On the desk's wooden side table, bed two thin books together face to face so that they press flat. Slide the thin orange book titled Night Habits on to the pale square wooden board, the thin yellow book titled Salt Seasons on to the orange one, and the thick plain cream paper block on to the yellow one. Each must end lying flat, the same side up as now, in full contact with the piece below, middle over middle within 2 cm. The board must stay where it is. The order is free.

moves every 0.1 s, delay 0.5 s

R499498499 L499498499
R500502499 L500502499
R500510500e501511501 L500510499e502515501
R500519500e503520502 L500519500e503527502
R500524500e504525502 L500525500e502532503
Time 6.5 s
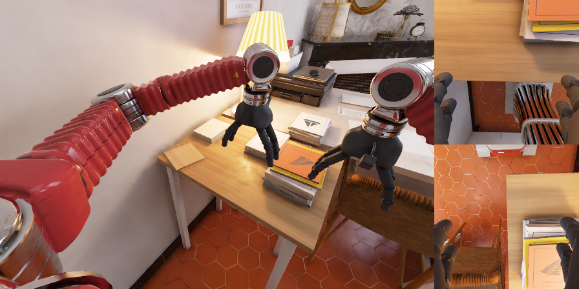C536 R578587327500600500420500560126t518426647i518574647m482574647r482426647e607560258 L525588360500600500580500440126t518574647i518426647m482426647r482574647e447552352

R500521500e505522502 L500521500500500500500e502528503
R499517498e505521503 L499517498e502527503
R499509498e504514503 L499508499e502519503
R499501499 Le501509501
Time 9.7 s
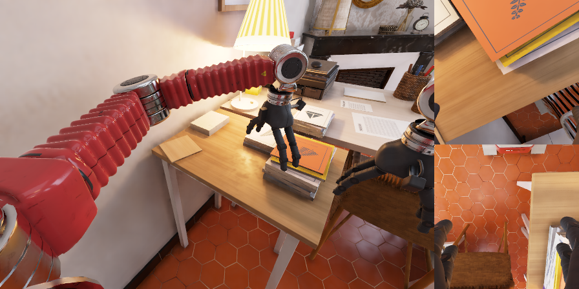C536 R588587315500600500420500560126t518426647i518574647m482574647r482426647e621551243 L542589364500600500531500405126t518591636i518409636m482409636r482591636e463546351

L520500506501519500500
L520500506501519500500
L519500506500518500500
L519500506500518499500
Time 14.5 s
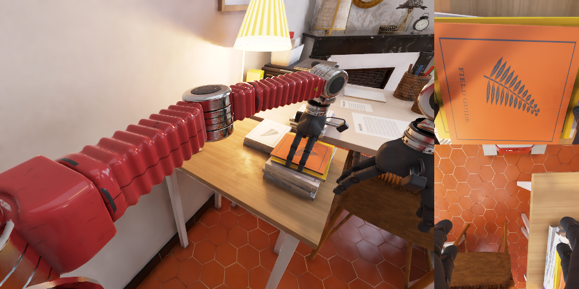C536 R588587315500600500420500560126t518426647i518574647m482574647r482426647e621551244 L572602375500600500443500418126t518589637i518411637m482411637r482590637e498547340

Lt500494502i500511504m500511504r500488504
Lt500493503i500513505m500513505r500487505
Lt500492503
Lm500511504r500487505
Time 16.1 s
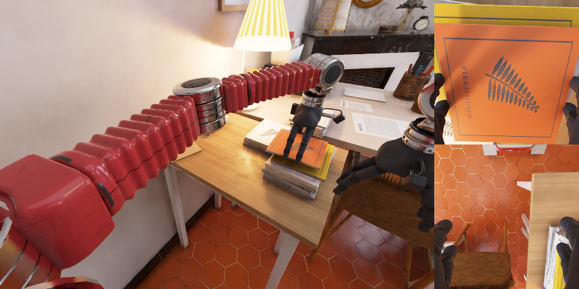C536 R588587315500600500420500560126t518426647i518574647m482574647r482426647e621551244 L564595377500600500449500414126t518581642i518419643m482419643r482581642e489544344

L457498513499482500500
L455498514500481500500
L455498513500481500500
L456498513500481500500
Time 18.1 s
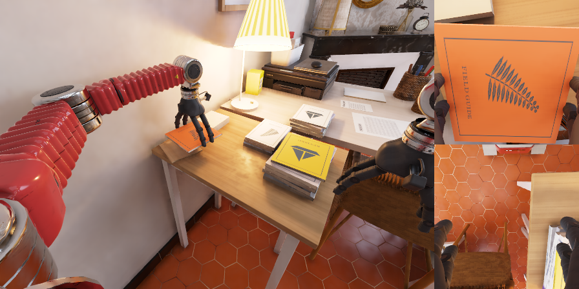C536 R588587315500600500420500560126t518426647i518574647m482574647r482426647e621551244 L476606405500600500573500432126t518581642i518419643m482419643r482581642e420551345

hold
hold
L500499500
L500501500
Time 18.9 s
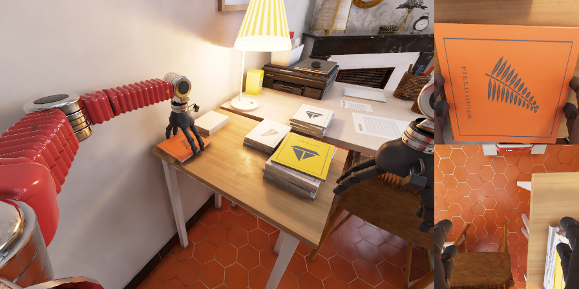C536 R588587315500600500420500560126t518426647i518574647m482574647r482426647e621551244 L469616407500600500576500435126t518581642i518419643m482419642r482581642e416554344

hold
hold
hold
hold
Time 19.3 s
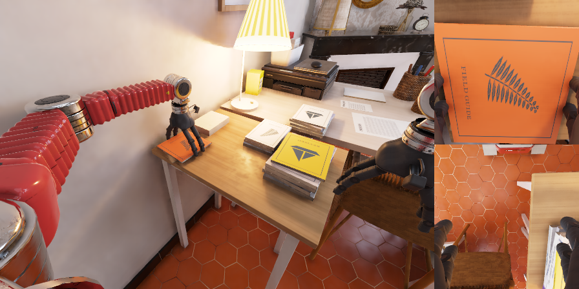C536 R588587315500600500420500560126t518426647i518574647m482574647r482426647e621551244 L469617407500600500576500435126t518581642i518419642m482419642r482581643e417554344

L496498495
L493498490
L491498489
L493498492
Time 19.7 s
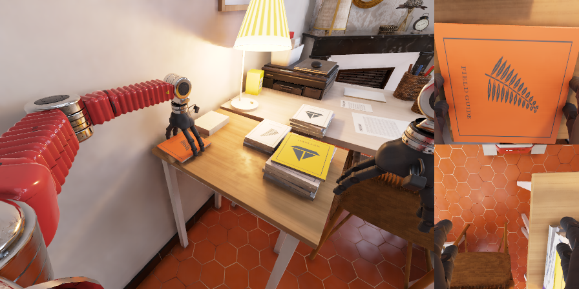C536 R588587315500600500420500560126t518426647i518574647m482574647r482426647e621551244 L469617407500600500576500435126t518581642i518419642m482419642r482581643e417554344

L496498495
hold
hold
hold
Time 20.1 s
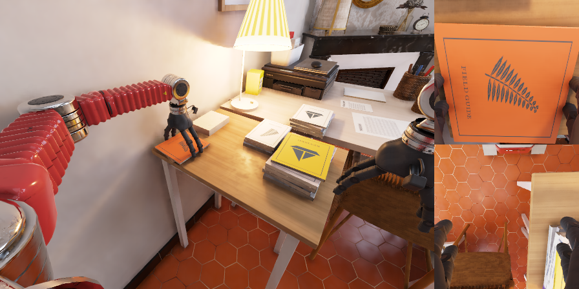C536 R588587315500600500420500560126t518426647i518574647m482574647r482426647e621551244 L467617404500600500576500435126t518581642i518419642m482419642r482581643e413554342

Lt500496502i500506503m500506503r500495503
L499497500t500501500i500500501m500500501r500500501
L499495500i500499500m500499500r500501500
L500492499t500501499i500499499m500499499r500500499
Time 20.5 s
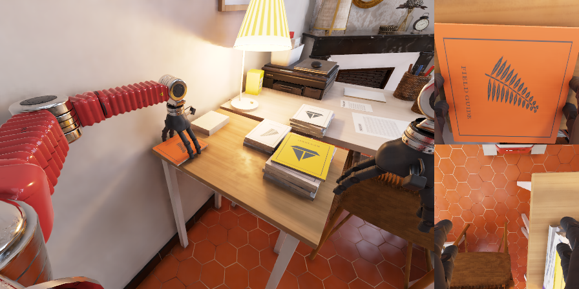C536 R588587315500600500420500560126t518426647i518574647m482574647r482426647e621551244 L466617403500600500576500435126t518581642i518419642m482419642r482581643e412553341

L501481498r500501499
L504470498t500504497i500497497m500496497r500504497
L514462496500499500500t500507495i500493495m500493495r500508495
L526461492t500510493i500490493m500490493r500511493
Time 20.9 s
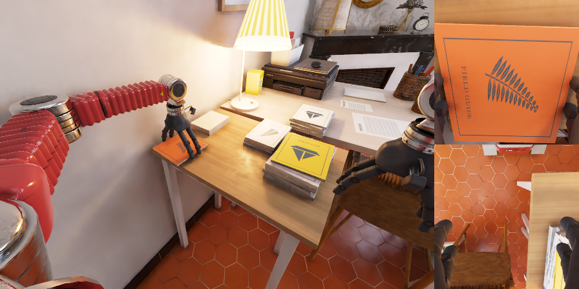C536 R588587315500600500420500560126t518426647i518574647m482574647r482426647e621551244 L466616403500600500576500435126t518582642i518418642m482418642r482582643e412553341

L538465489500498500500t500511492i500488492m500488492r500512492
L545472488t500511491i500487492m500487492r500513491
L549481487500498500500t500509492i500489493m500490493r500510493
L551488486
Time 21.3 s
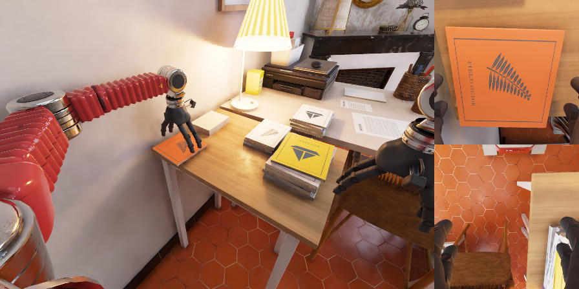C536 R588587315500600500420500560126t518426647i518574647m482574647r482426647e621551244 L469606402500600500577500436126t518585639i518415640m482415640r482585640e413551342

L553494485500498500500t500502498
L552497485
L551499485500498500500e539499508
L552499486e540497506
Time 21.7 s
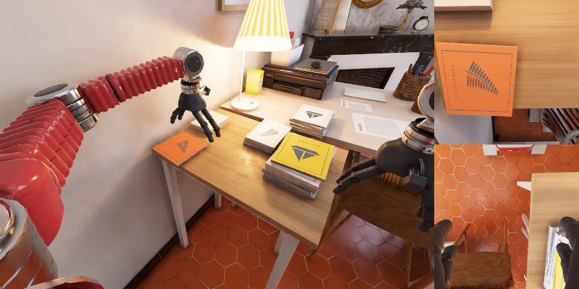C536 R588587315500600500420500560126t518426647i518574647m482574647r482426647e621551244 L486594398500600500578500438126t518599629i518400630m482400630r482600630e423549347

L553498486501498500500
L552498485
L552498485500498499500
L552498485
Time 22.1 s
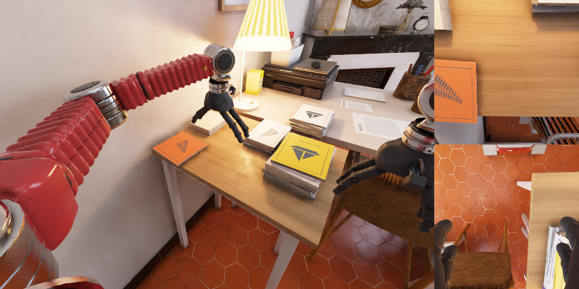C536 R588587315500600500420500560126t518426647i518574647m482574647r482426647e621551244 L508593392500600500580500440126t518601627i518398629m482400630r482602629e439549351

L553498485500499500500
L551498486501498500500
L551500486
L552502485501498499500
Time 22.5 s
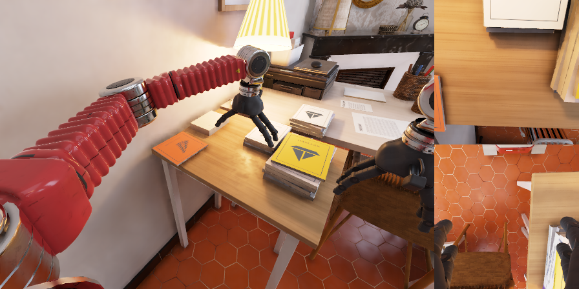C536 R588587315500600500420500560126t518426647i518574647m482574647r482426647e621551244 L531593386500600500581500442126t518601627i518398629m482400630r482602629e457548352

L549506486
L544511487500499499500
L533514491500499500500
L522514494
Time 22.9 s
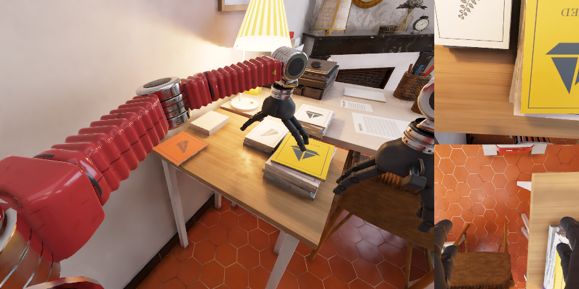C536 R588587315500600500420500560126t518426647i518574647m482574647r482426647e621551244 L553593380500600500583500444126t518601627i518398629m482400630r482602629e479546348

L511508497
L503502498501500499500
hold
hold
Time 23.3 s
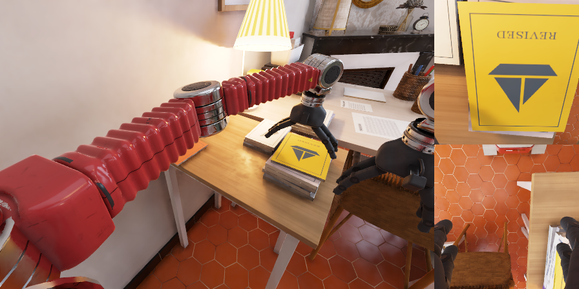C536 R588587315500600500420500560126t518426647i518574647m482574647r482426647e621551244 L571598375500600499584500446126t518601627i518398629m482400630r482602629e498546339

L499506502t500498502i500502501m500502501r500498501
L499512503t500494505i500506504m500506504r500494504
L499510502t500491508i500510506m500509506r500491506
Lt500490509i500511507m500511507r500489507
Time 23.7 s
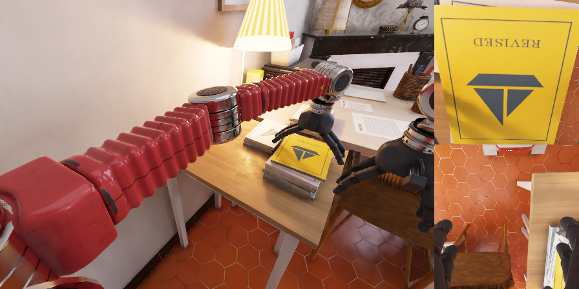C536 R588587315500600500420500560126t518426647i518574647m482574647r482426647e621551244 L574601375500600500584500446126t518601627i518398629m482400630r482602629e501547338

Lt500489508i500511507m500511507r500488507
Lt500489508i500511508m500508505r500490507
Lt500499500i500511507m500506504r500499501
Lt500498501i500503502m500506503r500496502
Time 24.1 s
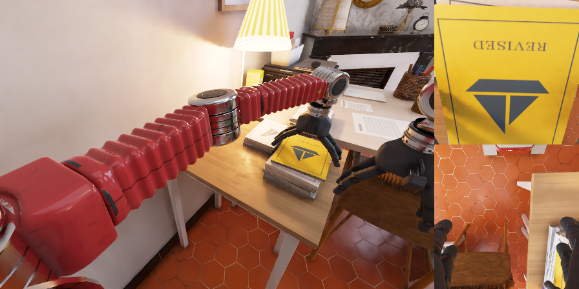C536 R588587315500600500420500560126t518426647i518574647m482574647r482426647e621551244 L574604376500600500584500446126t518595632i518403632m482405633r482596632e501549337

Lt500493503i500509504m500512506r500489505
Lt500486506i500515505m500518507r500480508
Lt500486506i500516506m500519507r500480508
Li500516506m500519508
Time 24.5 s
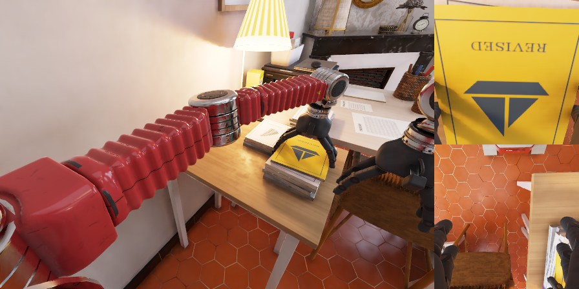C536 R588587315500600500420500560126t518426647i518574647m482574647r482426647e621551244 L574604376500600500584500446126t518588639i518413639m482413639r482589638e501549337

L499499500i500516507m500520508
L499497500
L499494500
L497488500
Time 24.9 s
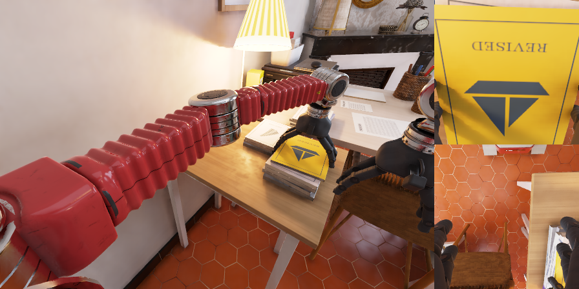C536 R588587315500600500420500560126t518426647i518574647m482574647r482426647e621551244 L574604376500600500584500446126t518587638i518414639m482414639r482587638e501549337

L493482500500499500500
L479482503500494500500
L466486507500489500500
L456491510500484500500
